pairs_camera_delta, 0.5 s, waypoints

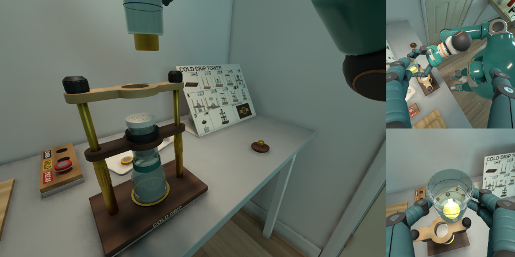R -74 -211 228, -41 18 89, 87 -21 44, 52, tips 0 -35 145, 12 34 147, -12 35 147. L -125 -367 16, 69 68 24, 9 25 -96, 126, tips 0 75 145, 12 -74 147, -12 -74 147. Base. Head -9 24. Camera 1053, 0 -91 -41

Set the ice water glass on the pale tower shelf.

R: position x=-19 y=+46 z=-20 rotation rx=-4.2 ry=-6.9 rz=-5.3 grip=-15 thumb thumb_x=+0 thumb_y=+18 thumb_z=-4 index index_x=+0 index_y=-15 index_z=-3 middle middle_x=+0 middle_y=-14 middle_z=-2 | L: position x=+0 y=+1 z=+0 rotation rx=-0.1 ry=+0.0 rz=+0.0 | base forward=+0 left=+0 turn_left=+0.0
